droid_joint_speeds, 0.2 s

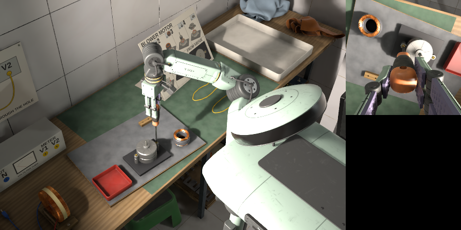R joints 55 113 -58 100 -59 114 -141, 630 11 1108, 1 0 -100, -34 94 0, 31. Torso joints 613. Base. Camera -247 676 2148, 54 -47 -70, -65 -76 0

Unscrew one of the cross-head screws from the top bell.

[-0.05, -0.03, 0.06, -0.04, -0.01, 0.07, -1.10, 0.82, -0.006, 0.000, 0.000, 0.00]
